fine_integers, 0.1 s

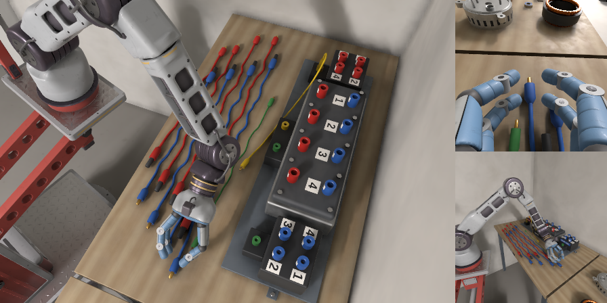R 140 -595 50, -82 -21 -54, -30 95 9, 27, tips 18 -21 146, 18 21 147, -18 22 147, -18 -21 147. Base. Camera 30 -827 852, 41 34 -85, 64 -77 1
14050,-59469,5014,3785,-21082,869,2653,1842,-2121,14648,1842,2133,14656,-1842,2162,14656,-1842,-2124,14661,0,0,0

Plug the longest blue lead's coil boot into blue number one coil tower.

13993,-59419,3414,4061,-21036,1022,1771,1842,-1620,14648,1842,1633,14656,-1842,1662,14656,-1842,-1624,14661,-11,-4,1
